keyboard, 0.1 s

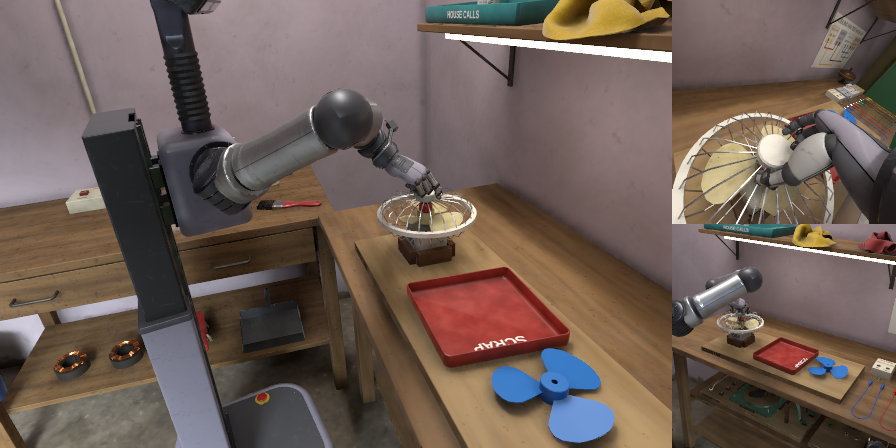R 166 402 951, 36 88 32, 67 0 -74, 41, tips 13 2 105, 13 76 105, 5 37 62, -9 34 56. Camera 588, -4 44 90, 100 9 0

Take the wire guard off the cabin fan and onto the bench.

> a1 x7
